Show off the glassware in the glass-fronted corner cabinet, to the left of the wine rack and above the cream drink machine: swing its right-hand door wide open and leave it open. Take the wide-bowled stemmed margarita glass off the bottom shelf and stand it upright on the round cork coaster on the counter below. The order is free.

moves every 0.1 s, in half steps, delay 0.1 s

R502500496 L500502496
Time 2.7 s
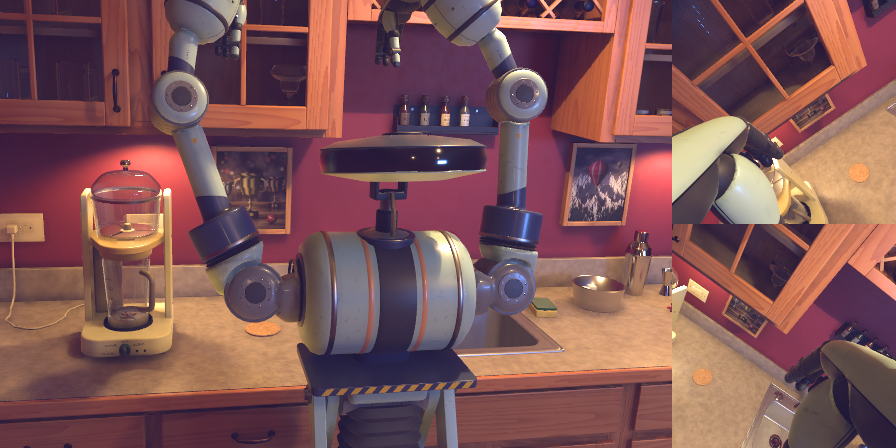C515 R526514612500600500481500598096t515488623i521606624m504606625r487607622e584526572 L448514613500600499520499402096t515512623i521394624m504394625r487393622e434534547

R508508496502500500500 L496504500504498496500t500497501i500503501m500504500r500504500
R520522498504500500500 L488508508512494490500t500493501i500507501m500507500r500507500
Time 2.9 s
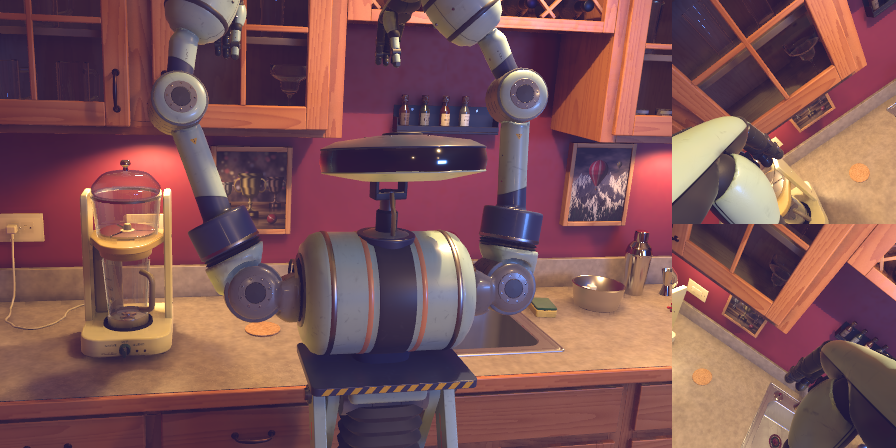C515 R527515612500600501481499598096t515488623i521606624m504606625r487607622e585527572 L447514614502600501521501402096t515511624i521396625m504396625r487396622e433534547

R534538501506500502500 L476514517522490483500t500490501i500510501m500510500r500510500
R542548503506500502500 L467520523529486477500t500489500i500510500m500510500r500510500
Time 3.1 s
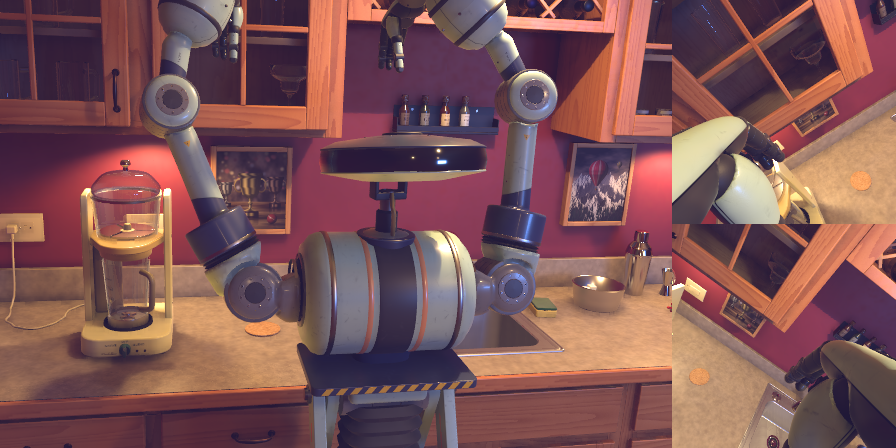C515 R530518612500600502481498598096t515488623i521606624m504606625r487607622e593527573 L446516616506600507524506403088t515505624i521402626m504401625r488400622e427537545

R550556503508500502500 L459526529535482471500t500490500i500510500m500511500r500511500
R552560503508500502500 L455530535541480467500t500490500i500510500m500511500r500511500e408572506
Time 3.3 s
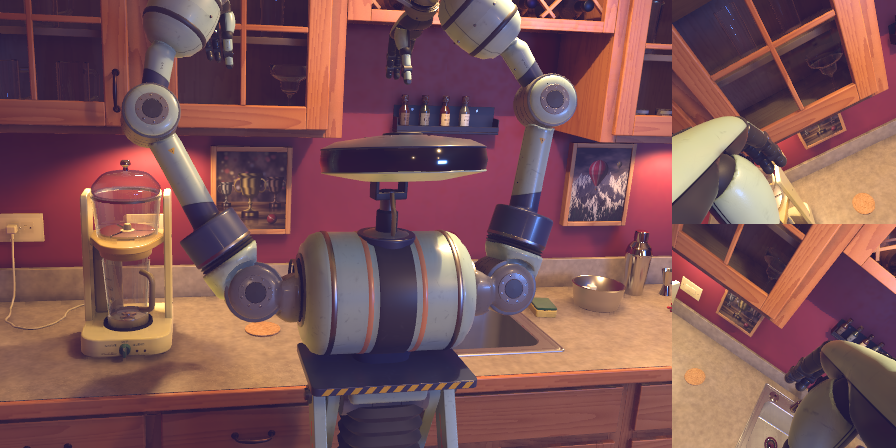C515 R535524613499600505481495598096t515488623i521606624m504606625r487607622e603530574 L442518620515597520531514406075t515498624i521408625m504408625r488407622e419542543

R554562503508500502500e581540544 L451532537545478463500t500489500i500510500m500511500r500511500e406588518
R554562505508500502500 L451534539545478463500t500489500i500510500m500511500r500510500e411598524
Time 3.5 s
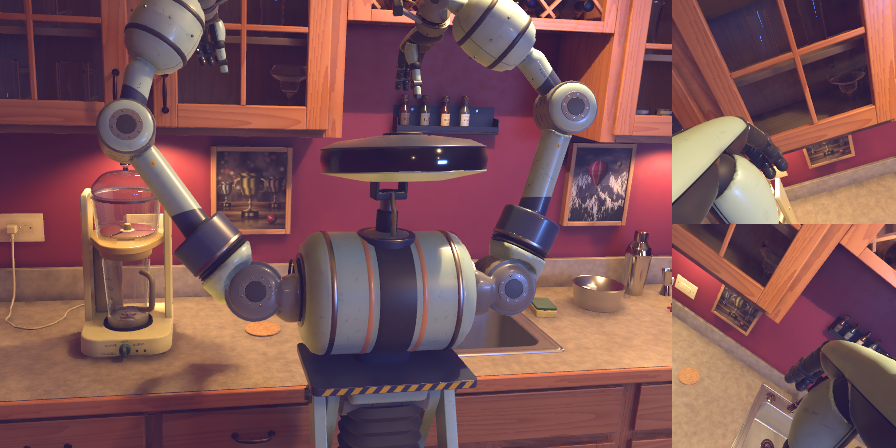C515 R541531614498600508481491598096t515488623i521606624m504606625r487607622e613534576 L437521625525590537542525412062t515492624i521415626m504415625r488415622e408551542

R554560507508500502500e569548546 L453534539545478463500t500495500i500506500m500507500r500506500
R556560505510500502500e565554548 L453534541545478463500t500489499i500506499r500505500
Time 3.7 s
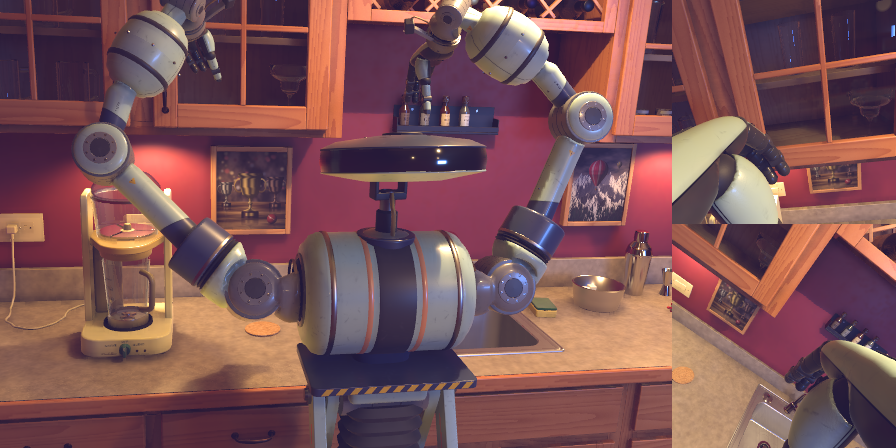C515 R547539616497599512481487597096t515488623i521606624m504606625r487607622e621538579 L431526631534575557555533424050t515486624i521421626m504421625r488420622e400561542

R556562503510500502500 L453534539545478463500t500501500i500501500r500501500
R554560501508500502500 L455536539545478465500t500499500i500503500m500503500r500503500
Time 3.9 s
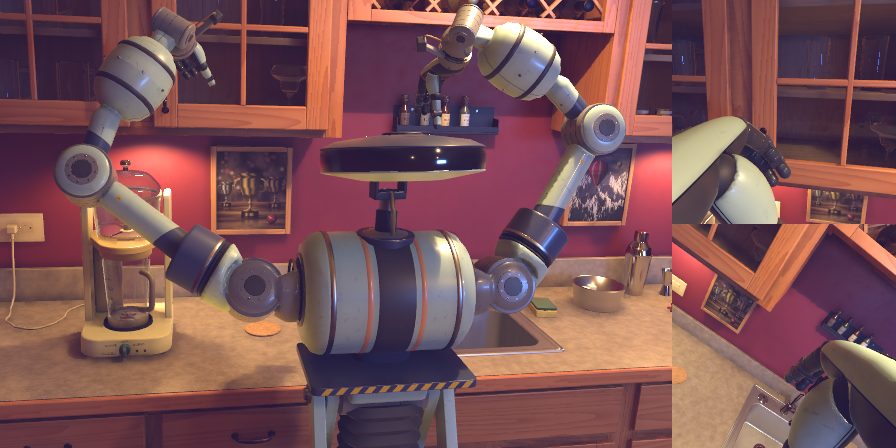C515 R553546616496599516481483597096t515488623i521606624m504606625r487607622e628544581 L426529637537560571565537434046t515483624i521422625m504422625r488422622e394570539

R556560503508500502500e557562537 L455536539545478463500t500497500m500502500
R554560505508500500500e553566537 L455538541545478463500t501480497i500511499m500505499
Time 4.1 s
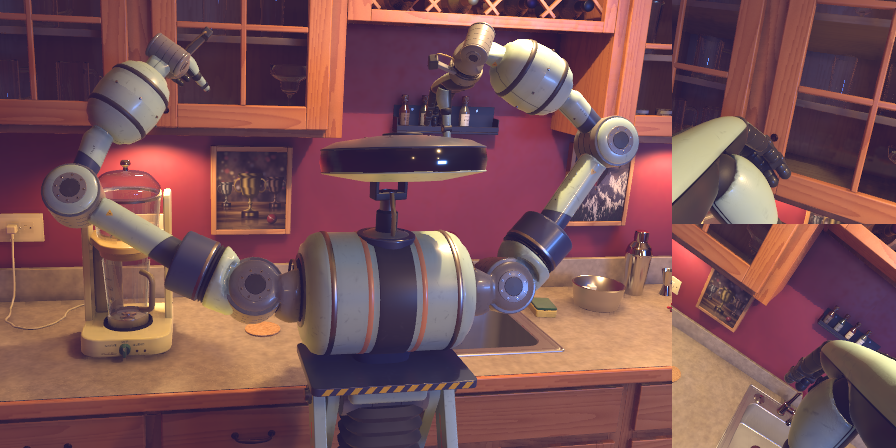C515 R557551617496598518481481596096t515488623i521606624m504606625r487607622e635550583 L422531640538547580573538443044t515483624i521424625m504424625r488423622e390578537

R554562507508500500500e553568525 L455540545545478463500t500499500i500501500m500501500r500501500
R556564507508500502500e556570511 L457540545545478463500
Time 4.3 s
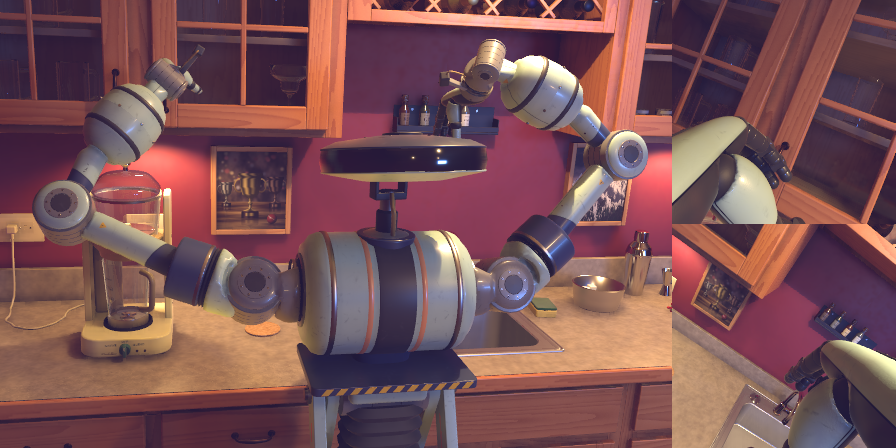C515 R563558618496598522481478596096t515488623i521606624m504606625r487607622e641557584 L417535645536529589582536456030t516473623i521429625m504426625r488424622e387585536

R554560503508500502500e550572515 L459536543545478463500t499509501
R550554501508500502500e542572519 L461536543545478463500
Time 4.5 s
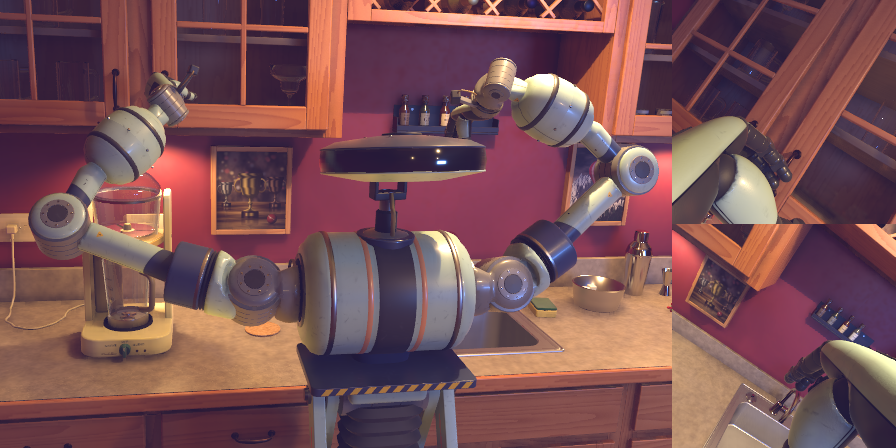C515 R568564619495597525482475595096t515488623i521606624m504606625r487607622e648565584 L413538651531509595590531468041t515481624i521425625m504425625r488424622e386589536

R542546501508500500500 L461538545545478465500
R534538503506500500500 L459536547545478465500
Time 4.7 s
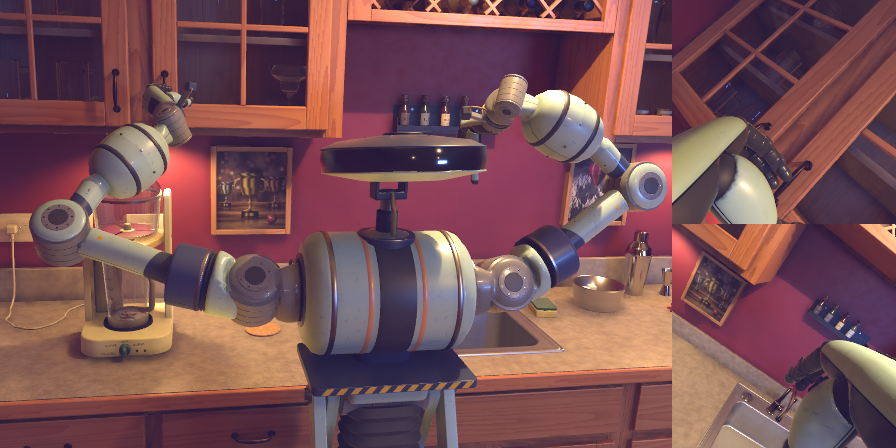C515 R573569620494596528482472594096t515488623i521606624m504606625r487607622e652572584 L408541656523491597595523480042t515481624i521425625m504425625r488424622e385592539

R520524500 L467528539537482469500
L477518525527486479500e508520570
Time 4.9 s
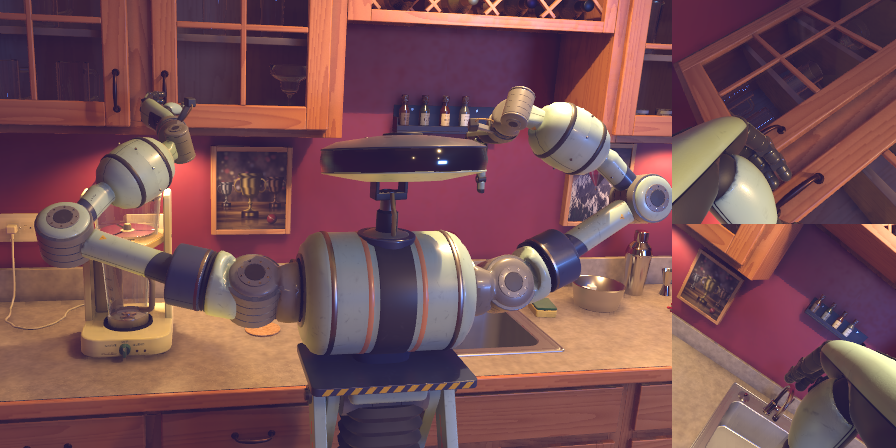C515 R576573620494596529482471594096t515488623i521606624m504606625r487607622e654576584 L404544661515475596598514489042t515481624i521425625m504425625r488424622e386593544

R502500496 L488508514518490486500e508538572
L488508512516492488500e510554576
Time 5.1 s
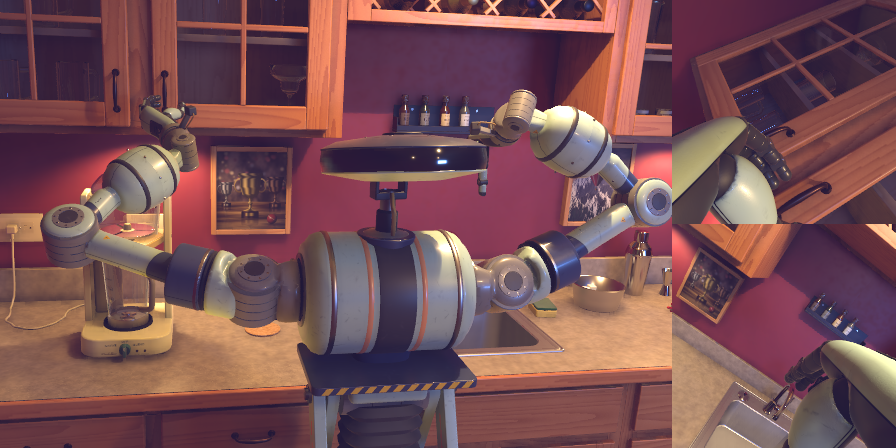C515 R576573620494596529482471594096t515488623i521606624m504606625r487607622e655576584 L403545663510468594599510493042t515481624i521425625m504425625r488424622e386597549

L486510514516492486500e514562578
L486514518516492486500e520568582
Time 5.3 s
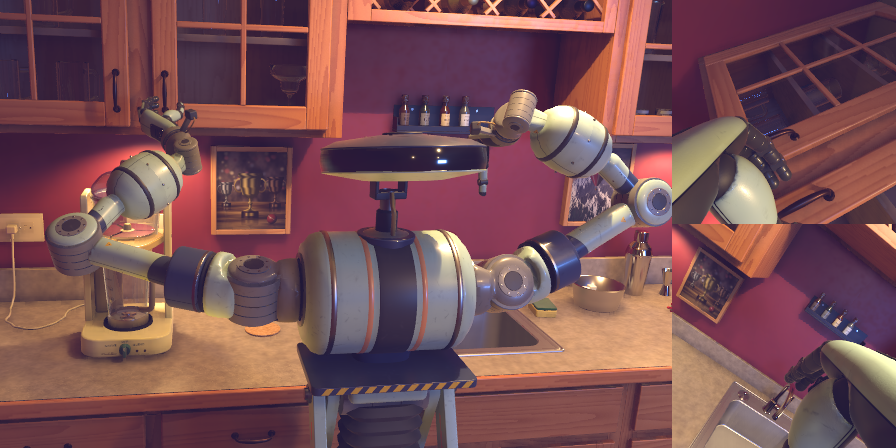C515 R576573620494596529482471594096t515488623i521606624m504606625r487607622e655576584 L400546664504461592600504497042t515481624i521425625m504425625r488424622e387603555

L486514516514492488500e520560571
L492508508510494492500e517536548
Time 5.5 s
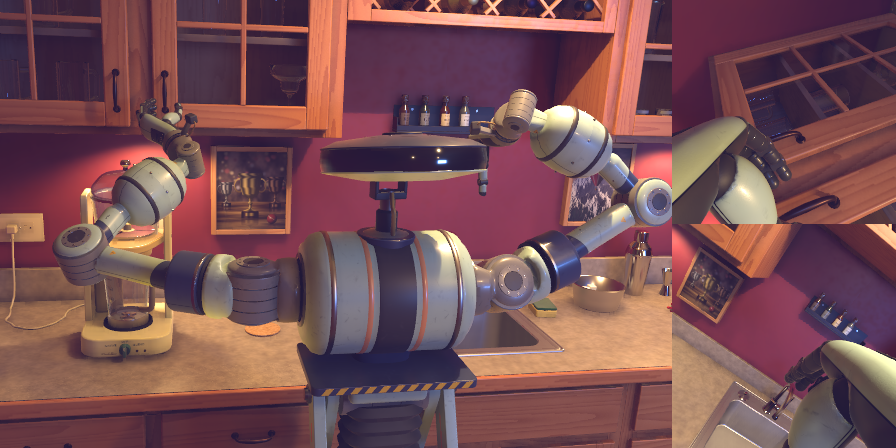C515 R576573620494596529482471594096t515488623i521606624m504606625r487607622e655576584 L399547666501458591600502499042t515481624i521425625m504425625r488424622e388609560

Le511516532
R500496492
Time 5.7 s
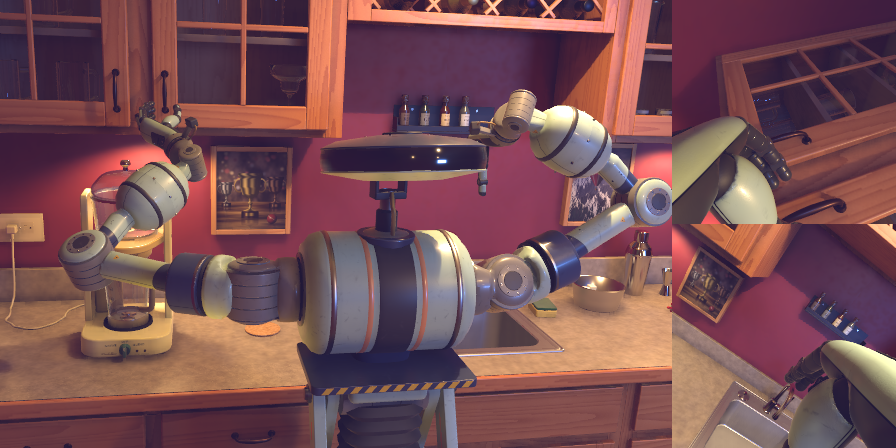C515 R576573621494596528482471594096t515488623i521606624m504606625r487607622e655576584 L399548667500456590600500500042t515481624i521425625m504425625r488424622e389610562

hold
hold
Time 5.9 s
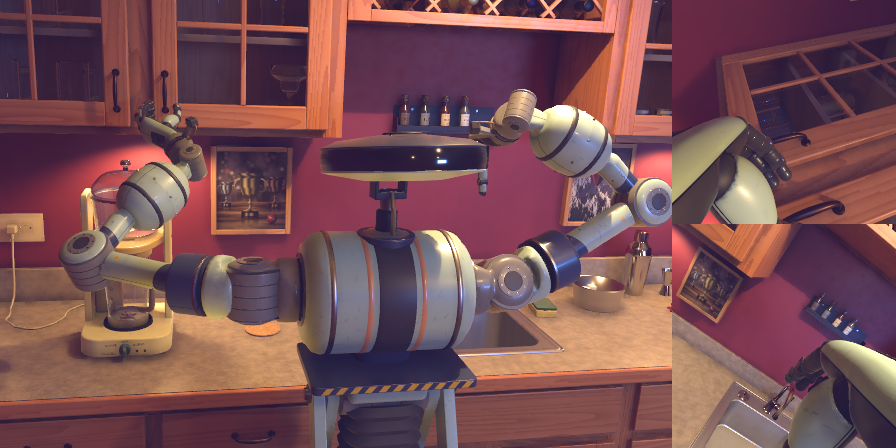C515 R576573620494596529482471594096t515488623i521606624m504606625r487607622e654576584 L399547666500456590600500501042t515481624i521425625m504425625r488424622e389610562

hold
R500498496 L500498496
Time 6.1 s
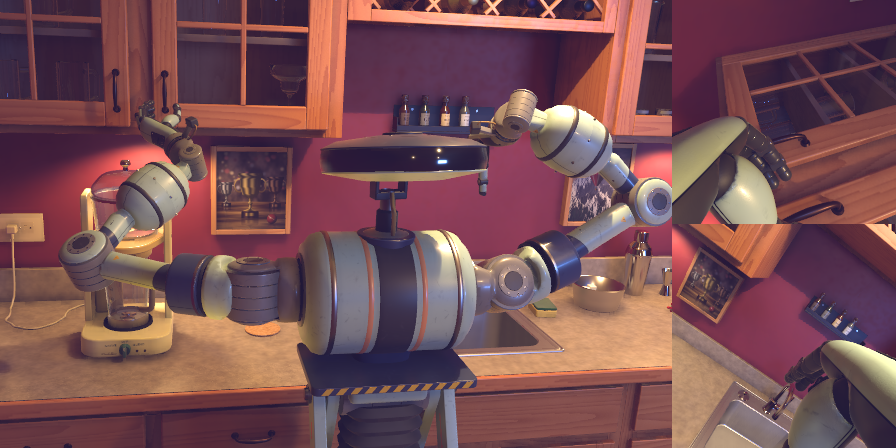C515 R576573620494596529482471594096t515488623i521606624m504606625r487607622e654576584 L399548666500456590600500501042t515481624i521425625m504425625r488424622e389610562

hold
hold
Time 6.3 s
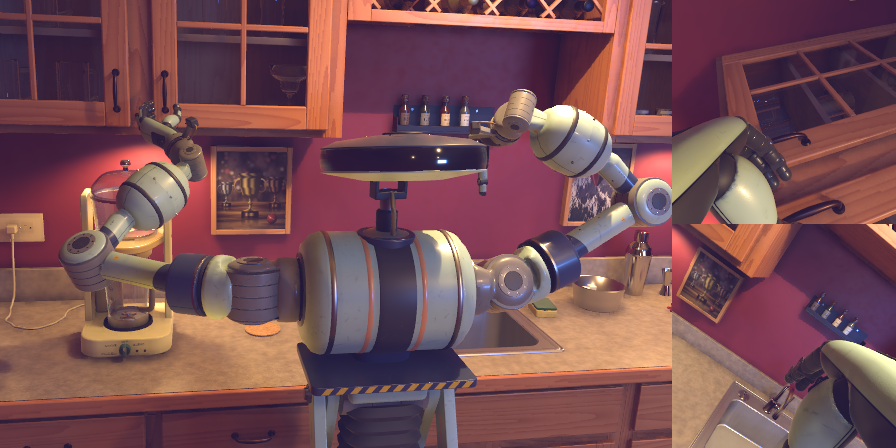C515 R576573620494596528482471594096t515488623i521606624m504606625r487607622e654576584 L399548666500456590600500500042t515481624i521425625m504425625r488424622e388610562

L498490508t500497500i500503500m500503500r500503500e513508536
L493482524t500495500i500505500m500505500r500505500e523516553
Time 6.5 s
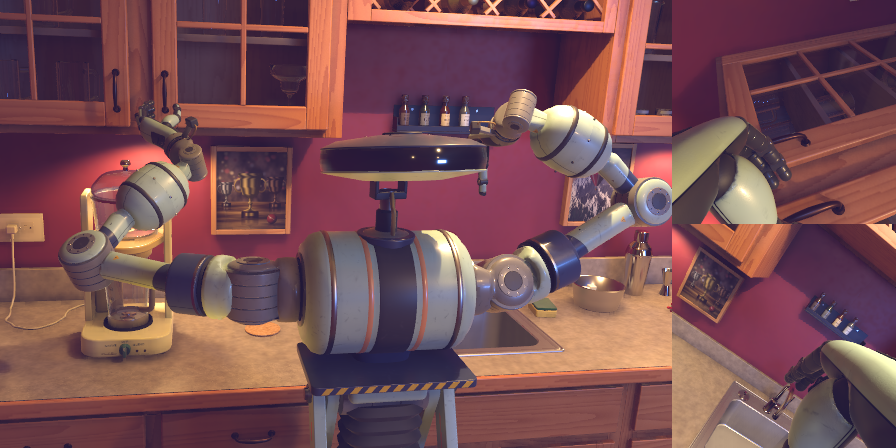C515 R576573620494596529482471594096t515488623i521606624m504606625r487607622e654576584 L398547667500456590600500501041t515481624i521426625m504425625r488425622e389610563

Re494502514 L491480538t500495500i500505500m500505500r500505500e530520567
L489478544t501500500i500501500m500501500r500504500e534516569
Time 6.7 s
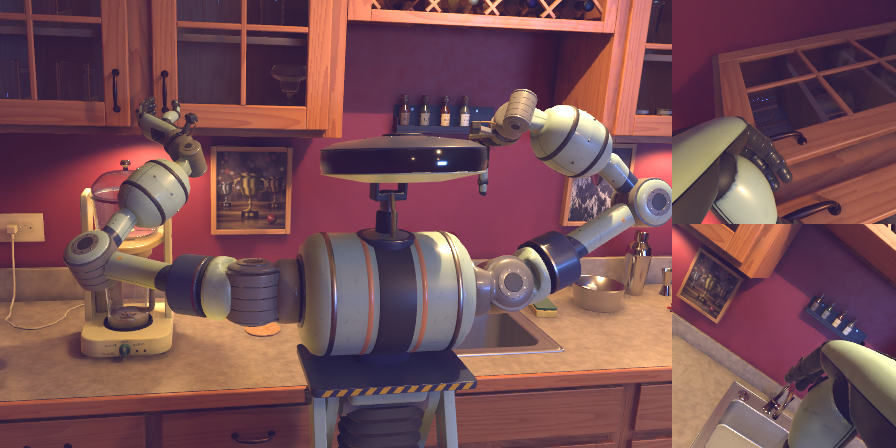C515 R576573620494596529482471594096t515488623i521606624m504606625r487607622e654576584 L397545671500456590600500500033t515477624i521430625m504429625r488428622e391612568

L491474544500500500500t501491498i500505499m500503499e540512573
L495476540t500500501i500501500m500501500e542514571
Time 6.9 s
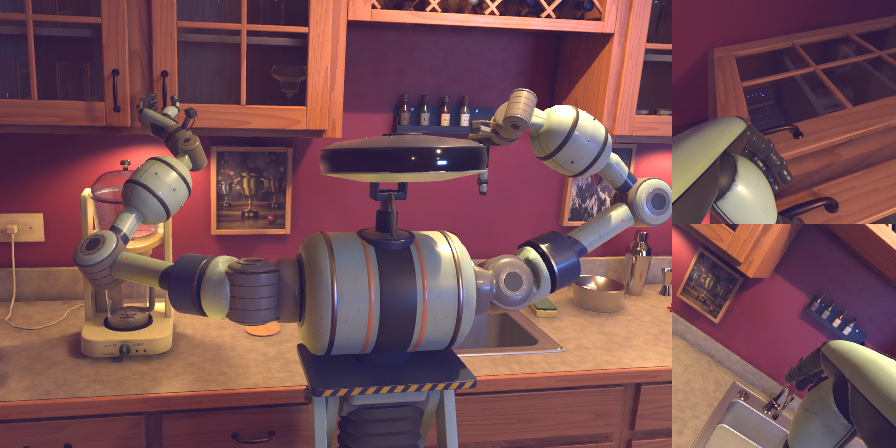C515 R576573620494596529482471594096t515488623i521606624m504606625r487607622e654575584 L396542678500456590600500500028t516474623i521432625m504430625r488430622e394613573

L499482532t500498500i500502500m500501500e539508561
L499484522t500490498i500507499m500504500e535508551
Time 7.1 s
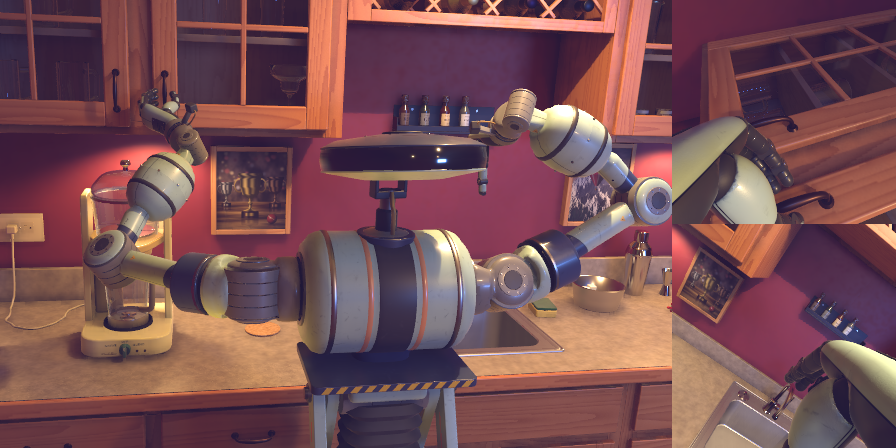C515 R576573620494596529482471594096t515488623i521606624m504606625r487607622e654576584 L396541681500456590600500500029t515475624i521432625m504431625r488431622e397614578

L500488510t500501500i500499500m500501500
hold
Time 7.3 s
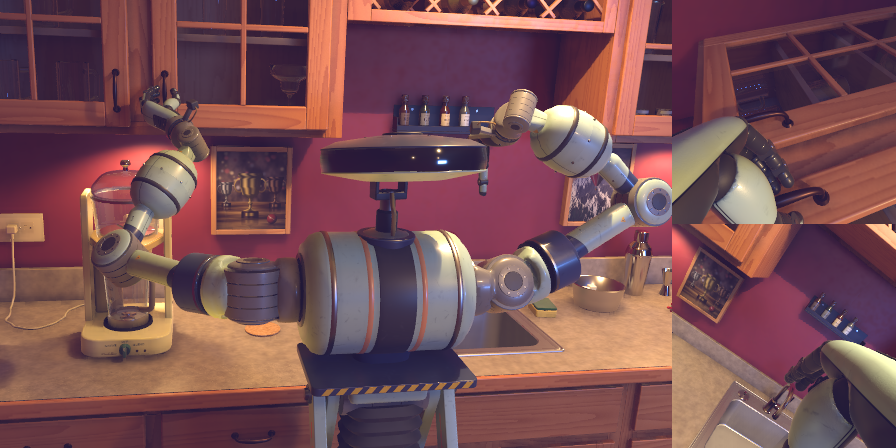C515 R576573620494596529482471594096t515488623i521606624m504606625r487607622e654575584 L396539683500456590600500500023t515471623i521434625m504433625r488431622e399614580

hold
L500498494m500499500
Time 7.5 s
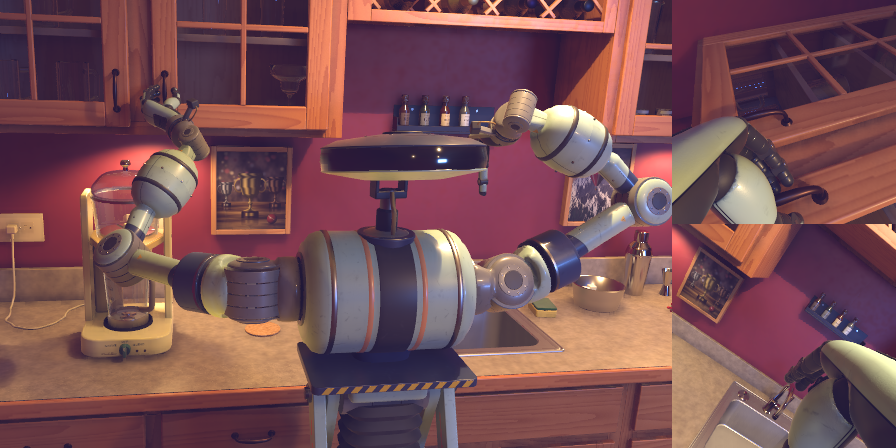C515 R576573620494596529482471594096t515488623i521606624m504606625r487607622e654575584 L396540683500456590600500500028t515475624i521431625m504432625r488431622e399614580

hold
hold
hold
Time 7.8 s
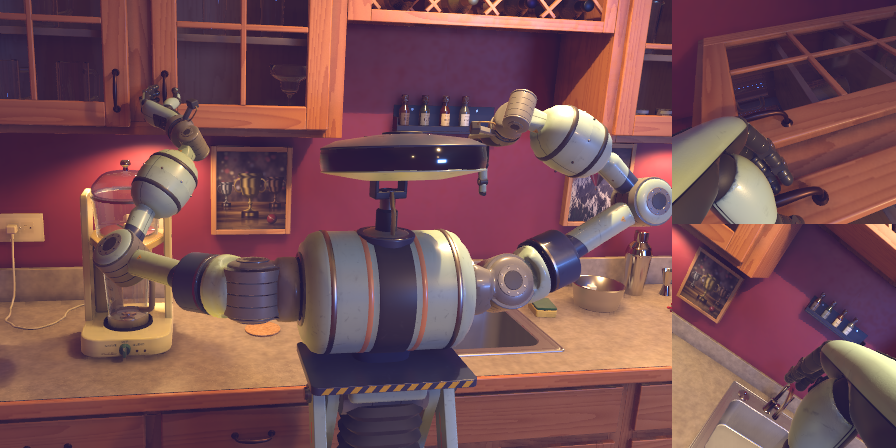C515 R576573620494596529482471594096t515488623i521606624m504606625r487607622e654575584 L396540682500456590600500500030t515476624i521431625m504431625r488431622e399614580

L500496494
hold
hold
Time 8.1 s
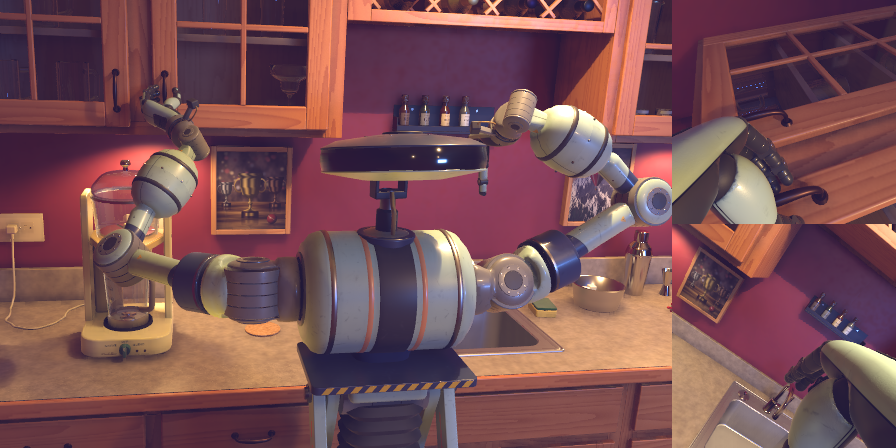C515 R576573620494596529482471594096t515488623i521606624m504606625r487607622e654575584 L396539682500456590600500500030t515476624i521431625m504431625r488431622e399614580

hold
Lt500498500i500501500m500501500r500502500
Lt500495500i500504500m500505500r500505500
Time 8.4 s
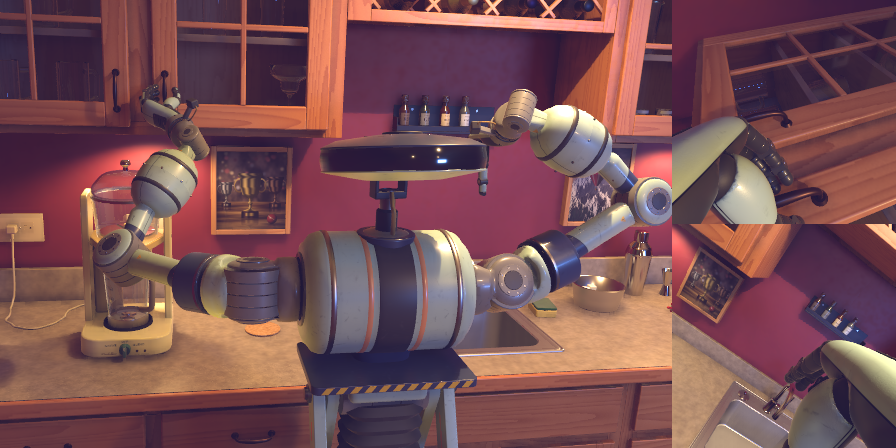C515 R576573620494596529482471594096t515488623i521606624m504606625r487607622e654575584 L396539682500456590600500500028t515475624i521431625m504432625r488432622e398614580

Lr500505500
Lt500496500i500504500m500505500r500505500
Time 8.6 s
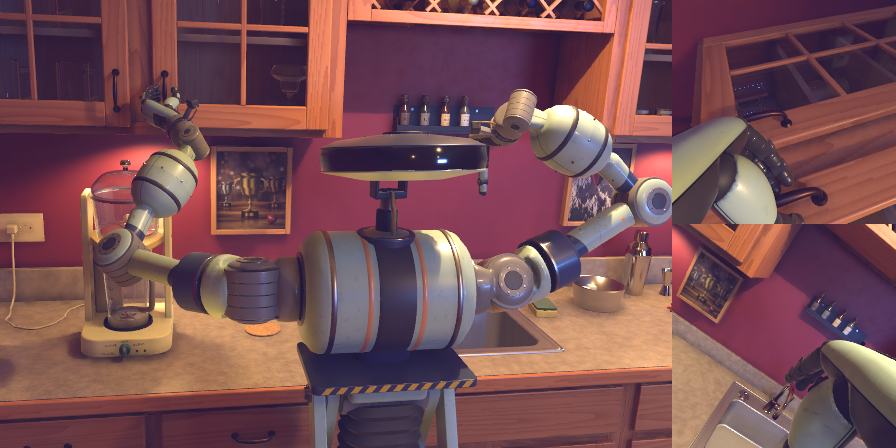C515 R576573620494596529482471594096t515488623i521606624m504606625r487607622e654575584 L396539682500456590600500500022t515472624i521434625m504435625r488435622e398614580

Lt500496500i500504500m500505500r500505500
Lt500496500i500504500m500505500r500505500
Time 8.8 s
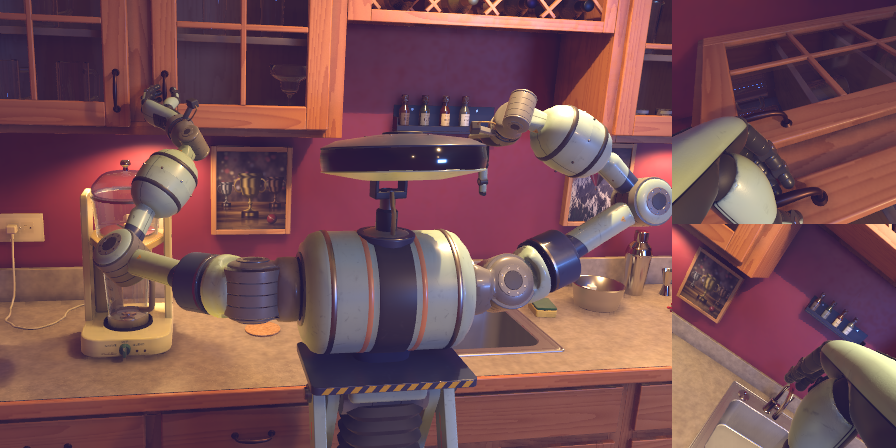C515 R576573620494596529482471594096t515488623i521606624m504606625r487607622e654575584 L396539682500456590600500500016t515469624i521437625m504439625r488438622e398614580

Lt500496500i500504500m500505500r500505500
Lt500496500i500504500m500505500r500505500
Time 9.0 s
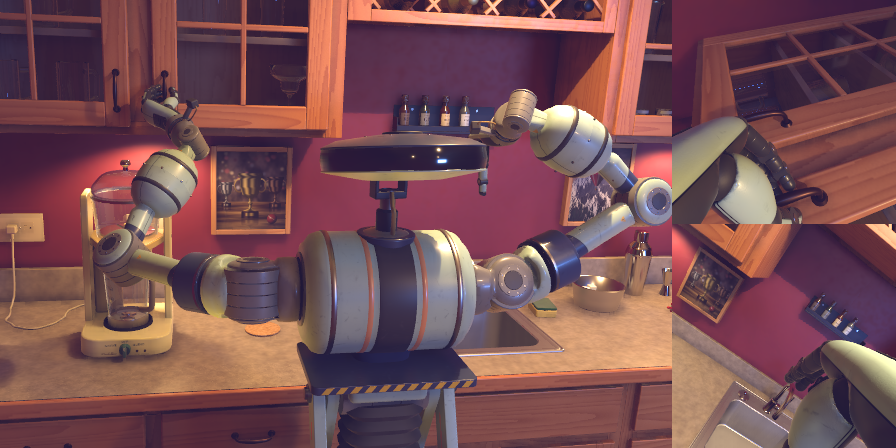C515 R576573620494596529482471594096t515488623i521606624m504606625r487607622e654575584 L396539682500456590600500500011t515467624i521439625m504442625r488442622e398614580

Lt500496500i500504500m500505500r500505500
Lt500496500i500505500m500505500r500505500
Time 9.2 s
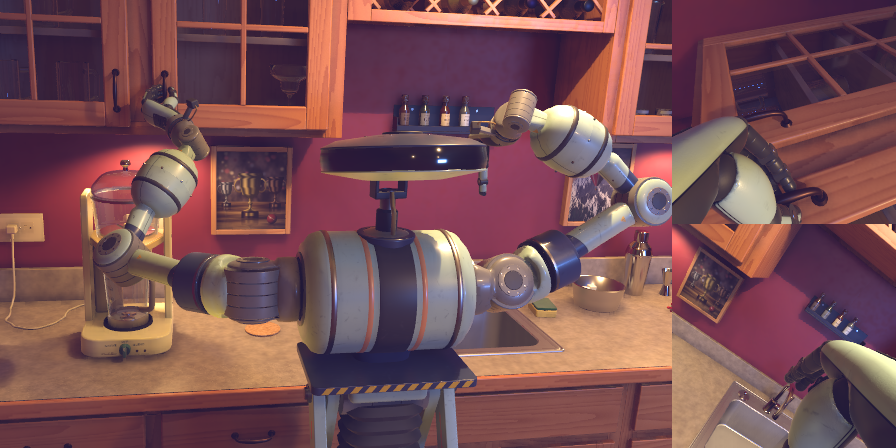C515 R576573620494596529482471594096t515488623i521606624m504606625r487607622e654575584 L396539682500456590600500500007t516465624i521441625m504444625r488444622e398614580

Lt499496500i500499500m500505500r500505500
Li500499500
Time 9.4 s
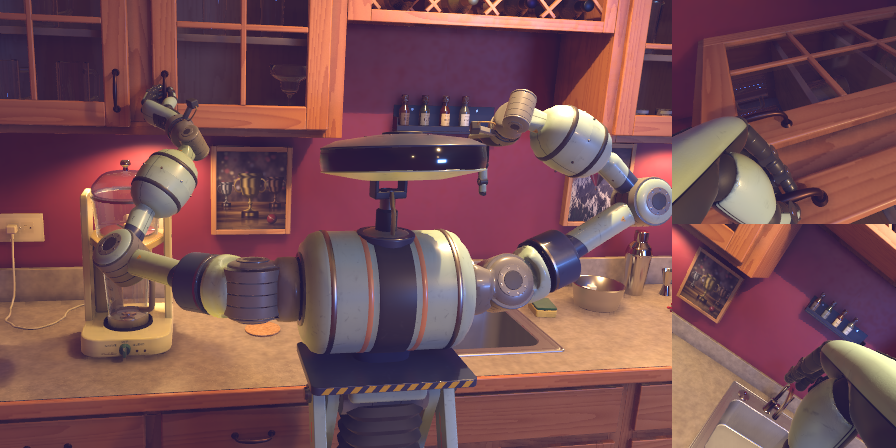C515 R576573620494596529482471594096t515488623i521606624m504606625r487607622e654575584 L396539682500456590600500500005t515464625i521442626m504447626r488447622e398614580

Lt500494498i500504499m500501499r500503500
Lt502488496i500509498m500502498
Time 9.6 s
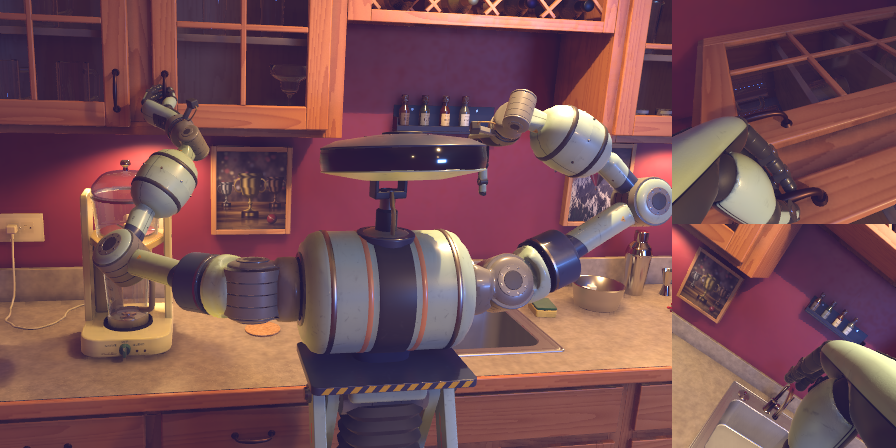C515 R576573620494596529482471594096t515488623i521606624m504606625r487607622e654575584 L396539682500456590600500500003t515462624i521441626m504448626r488449622e398614580

L500498492t502489496
L507498476500498500500t502489496i499509497m500503498r500502500e510514512
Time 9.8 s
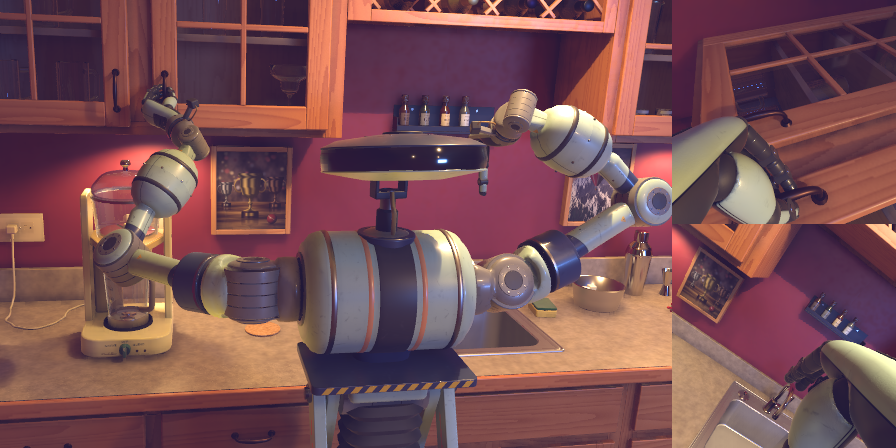C515 R576573620494596529482471594096t515488623i521606624m504606625r487607622e654575584 L396539682500456590600500500001t515461624i522442626m504448625r488450622e398614580

L513498454502496500500t501489496m500503499e512528514
L522498434502494500500e512538512
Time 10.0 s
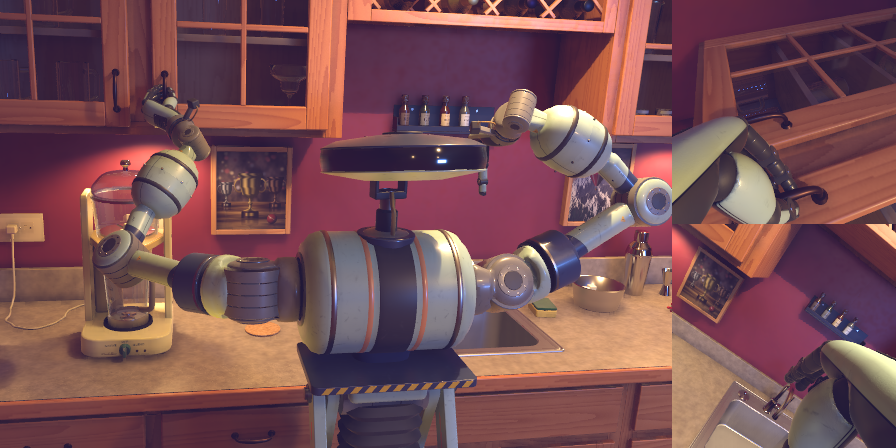C515 R576573620494596528482471594096t515488623i521606624m504606625r487607622e654576584 L397540678499456590600500502000t516461624i521442626m504449624r487450622e398616580

L528496423504492500500t501489496i499509497e516544514
L534496417504490500500m500501499e518540516
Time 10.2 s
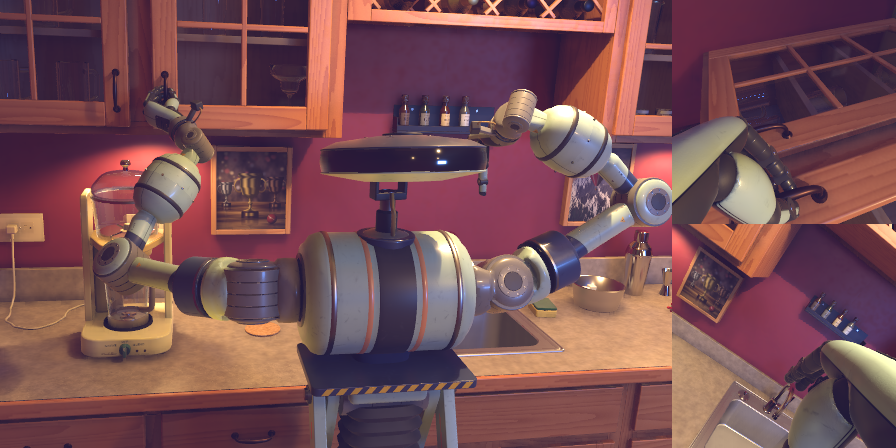C515 R576573620494596529482471594096t515488623i521606624m504606625r487607622e654576584 L401539669496455589600500505000t515461624i520443626m504450624r487451622e399620580

L536498417504490500500i500509497e512526510
R500498496 L538498419504490500500t501487495i500510496e506512504
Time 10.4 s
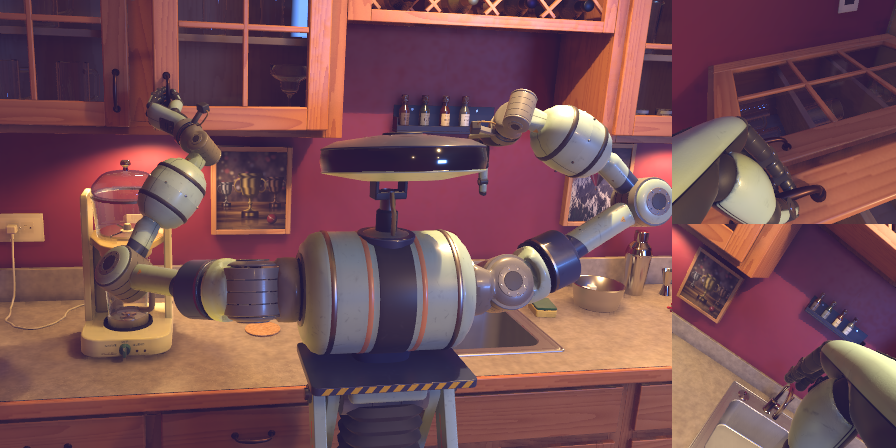C515 R576573620494596529482471594096t515488623i521606624m504606625r487607622e654576584 L404539663493454589600500508000t515461624i521443626m504450624r487451622e399623580

L540496423504490500500t502485494m501502499e506506506
L542496425504490500500t502484494i499509497e508502510
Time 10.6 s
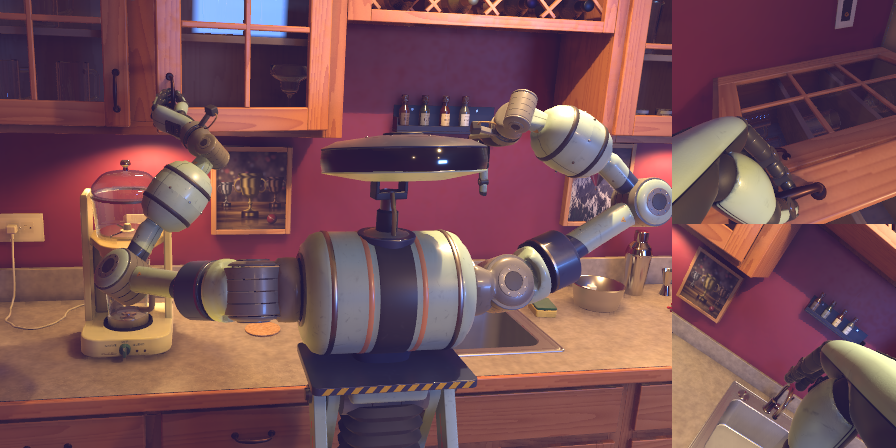C515 R576573620494596528482471594096t515488623i521606624m504606625r487607622e654575584 L408539656490454588599500511000t515460623i521446624m504450623r488451622e399623579

L540496427504490500500i500507498e508502512
L534496437504492500500e510500514
